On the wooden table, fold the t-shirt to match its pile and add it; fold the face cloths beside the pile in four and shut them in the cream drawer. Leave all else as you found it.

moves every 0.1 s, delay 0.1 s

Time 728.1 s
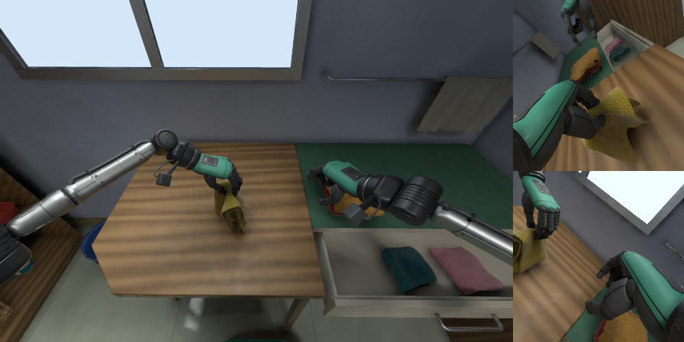C545 R541601332476592530462463584028t515517624i515577626m506544574r490540566l479539560e622567236 L481617341519598500402519497005t516457622i519437626m504438626r487444622l472444609e404569273 E500541

L482506498500500496500
L482506499500500496500
L482506499500500497500r501502499
L483504499500500497500
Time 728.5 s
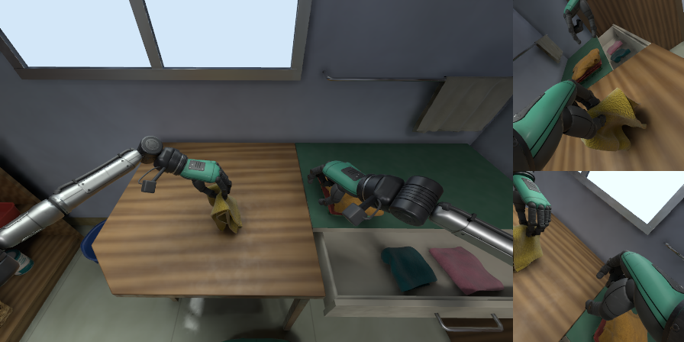C545 R541601332476592530462463584028t515517624i515577626m506544574r490540566l479539560e622567236 L473619341525597501403525496005t516457622i519437626m504438626r487444623l472444609e401571269 E500541

L483504498500500496500e493498494
L482504499500500496500i501524490
L482505500500500497500
L483506499500500497500m500513494
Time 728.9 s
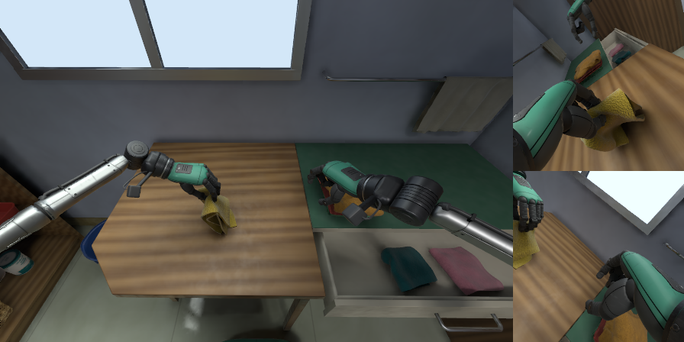C544 R541601332476592530462463584028t515517624i515577626m506544574r490540566l479539560e622567236 L466621341530595501405530497005t518457622i523437626m504438626r487445622l472444609e398571267 E500541

L483505499500500496500l500501500
L483506499500500496500i494523491
L483508499500500496500i494523491
L484509499500500496500
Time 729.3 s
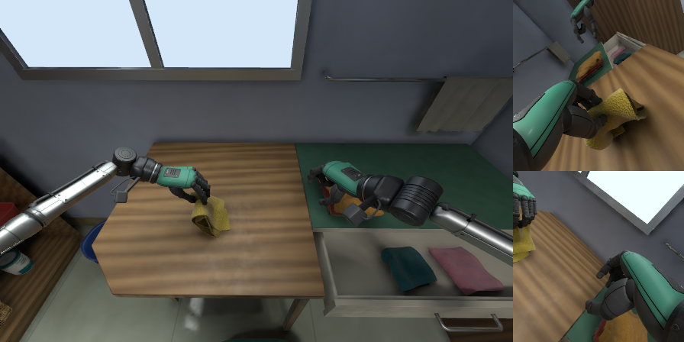C544 R541601332476592530462463584028t515517624i515577626m506544574r490540566l479539560e622567236 L458624340535594501407535496004t517457622i521437626m503440625r488446622l472445609e397572264 E500541

L485509499500500496500t503472485i500524490
L485510499500500496500r500501500
L485510499500500496500
L485510499500500496500
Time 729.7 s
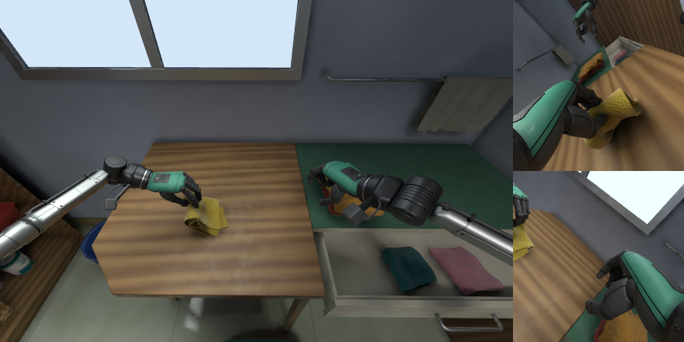C544 R541601332476592530462463584028t515517624i515577626m506544574r490540566l479539560e622567236 L452628340541591501409541496003t519457622i524438627m503440625r488446622l472445609e398574263 E500541

L485511498500500496500
L486511499500500496500
L486510499501501496500
L485510499501501496500
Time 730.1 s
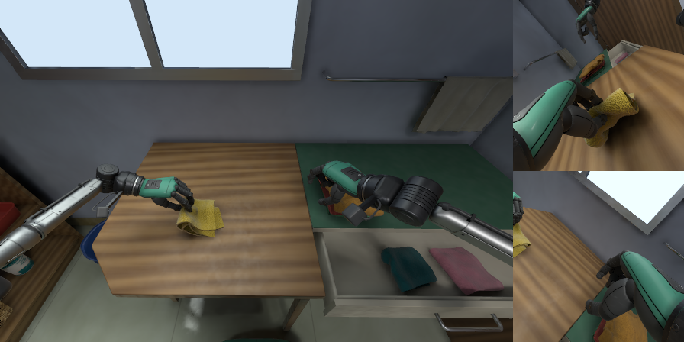C544 R541601332476592530462463584028t515517624i515577626m506544574r490540566l479539560e622567236 L446633340547588501412547496003t519456622i525438627m503440625r488446622l472445609e400576263 E500541

L486511499500500496500
L486511500500500496500
L489509500500500497500
L492507499500500498500
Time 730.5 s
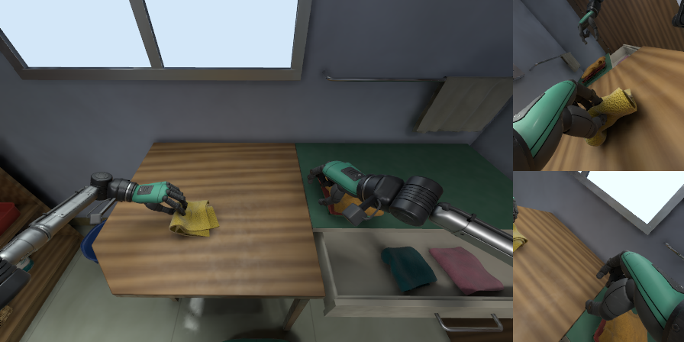C544 R541601332476592530462463584028t515517624i515577626m506544574r490540566l479539560e622567236 L440637339552585502415552497003t519456622i525438627m503440625r488446622l472445609e404577266 E500541

hold
hold
hold
hold
L501495500500500501500
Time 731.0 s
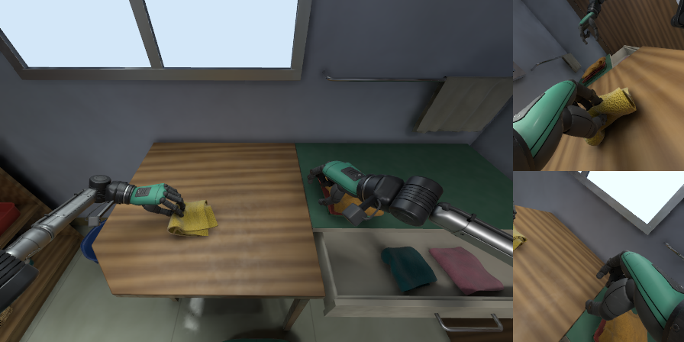C544 R541601332476592530462463584028t515517624i515577626m506544574r490540566l479539560e622567236 L438639339553585502415553497003t519456622i525438627m503440625r488446622l472445609e405577268 E500541

L503490500500499503500
L505486500500499505500
L507484500499499505500e484491490
L508483500499499505500
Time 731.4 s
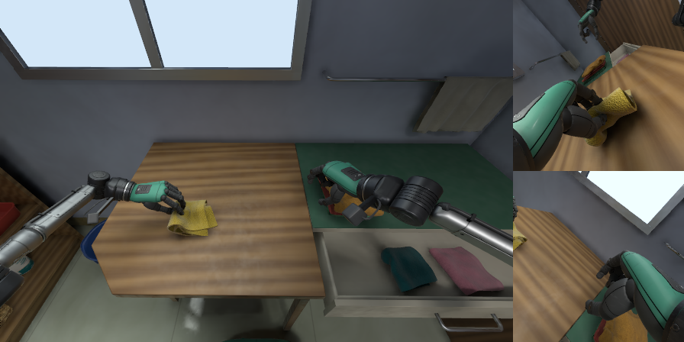C545 R541601332476592530462463584028t515517624i515577626m506544574r490540566l479539560e622567236 L439635339549587502413549496003t519456622i525438627m503440625r488446622l472445609e401576264 E500541

L509483500500499506500
L510484500500499506500
L510485500500499506500
L511486501500499506500
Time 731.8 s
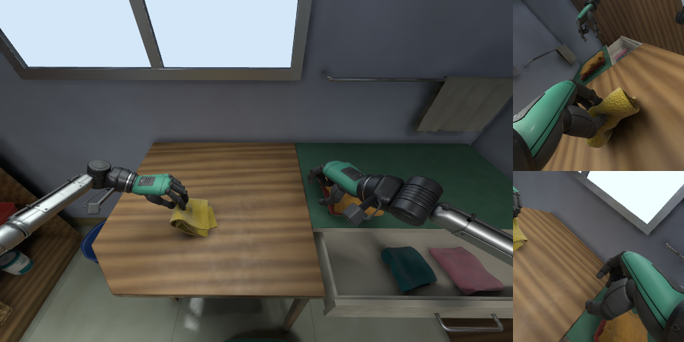C545 R541601332476592530462463584028t515517624i515577626m506544574r490540566l479539560e622567236 L443628339541591502409541494003t519457622i525438626m503440625r488446622l472445609e395572261 E500541

L512486501500500506500
L513487501500500507500
L515488501499500507500
L516488501499500507500
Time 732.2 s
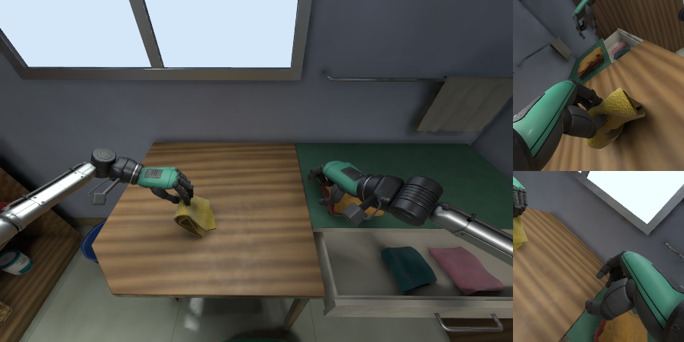C545 R541601332476592530462463584028t515517624i515577626m506544574r490540566l479539560e622567236 L448623340532595502405532494003t519457622i525438626m503440625r488447622l472445609e393569261 E500541

L516489501500500507500t501471484i495523491
L516491501500500506500m501510496
L517492501500500506500
L517492501500500506500r500501500l500501500
